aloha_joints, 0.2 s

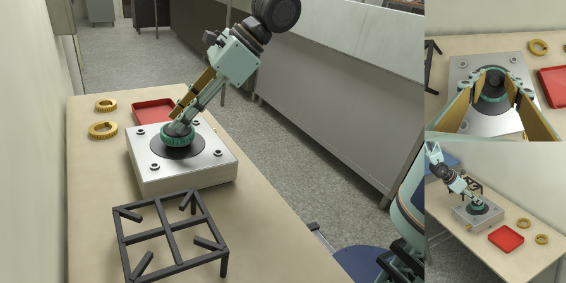R joints 35 36 132 -28 -28 9, 692 -379 153, 60 -16 -78, -26 -97 0, 47. Torso joints 143. Base. Camera 880 247 514, -35 -76 -55, -92 39 5
[0.617, 0.634, 2.302, -0.484, -0.488, 0.150, 0.26, 0.143, 0.000, 0.000, 0.000]

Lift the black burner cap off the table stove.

[0.620, 0.636, 2.307, -0.481, -0.503, 0.145, 0.04, 0.143, 0.000, 0.000, 0.000]
